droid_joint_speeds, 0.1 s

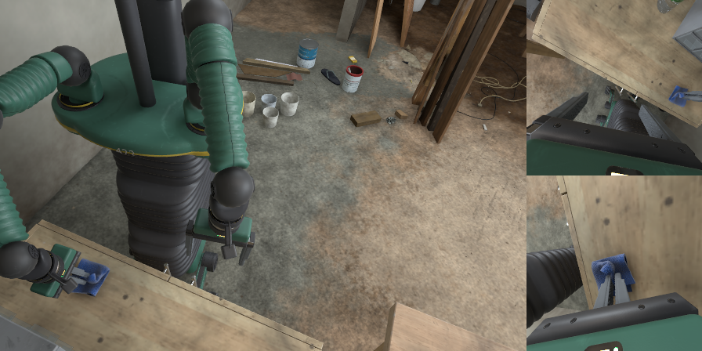R joints 7 73 46 68 -38 71 -46, 513 -25 890, -29 4 -96, 95 -11 -29, 7. L joints 21 23 -3 104 10 56 -24, 456 328 1063, 1 -14 -99, 9 -99 14, 110. Torso joints 710. Base. Camera 824 449 1807, -64 -6 -77, -18 98 7

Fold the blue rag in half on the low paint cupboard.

[0.07, -0.18, 0.01, 0.31, -0.02, -0.16, 0.12, 0.95, 0.00, -0.01, 0.00, 0.01, 0.00, -0.01, -0.01, 0.00, 0.001, 0.000, 0.000, 0.00]
